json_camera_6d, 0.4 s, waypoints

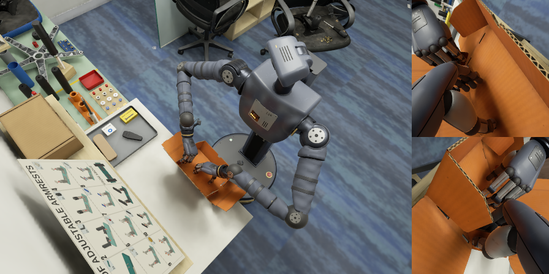R -109 118 1328, -48 69 54, 66 69 -30, 0, tips 15 40 124, 21 51 126, 4 50 125, -12 49 122, -27 49 109. L -9 204 1308, -40 64 66, 67 69 -27, 67, tips 15 -6 124, 21 -89 125, 4 -87 125, -12 -88 121, -28 -89 109. Base. Camera 2015, 7 -45 -89
{"right": {"position": [-0.109, 0.118, 1.328], "rotation": [0.576, -0.215, 0.788, 0.664, 0.686, -0.298], "gripper": 0.000, "thumb": [0.015, 0.040, 0.124], "index": [0.021, 0.051, 0.126], "middle": [0.004, 0.050, 0.125], "ring": [-0.012, 0.049, 0.122], "little": [-0.027, 0.049, 0.109]}, "left": {"position": [-0.009, 0.204, 1.308], "rotation": [0.626, -0.337, 0.703, 0.671, 0.691, -0.267], "gripper": 0.067, "thumb": [0.015, -0.006, 0.124], "index": [0.021, -0.089, 0.125], "middle": [0.004, -0.087, 0.125], "ring": [-0.012, -0.088, 0.121], "little": [-0.028, -0.089, 0.109]}, "base": [0.000, 0.000, 0.000]}

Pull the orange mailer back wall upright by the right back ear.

{"right": {"position": [-0.110, 0.123, 1.345], "rotation": [0.568, -0.187, 0.802, 0.658, 0.689, -0.305], "gripper": 0.000, "thumb": [0.022, 0.080, 0.099], "index": [0.018, 0.027, 0.113], "middle": [0.005, 0.038, 0.118], "ring": [-0.011, 0.042, 0.119], "little": [-0.027, 0.048, 0.108]}, "left": {"position": [-0.009, 0.208, 1.317], "rotation": [0.637, -0.334, 0.695, 0.674, 0.679, -0.292], "gripper": 0.067, "thumb": [0.015, -0.006, 0.124], "index": [0.025, -0.088, 0.126], "middle": [0.004, -0.087, 0.125], "ring": [-0.012, -0.087, 0.121], "little": [-0.028, -0.089, 0.109]}, "base": [0.000, 0.000, 0.000]}
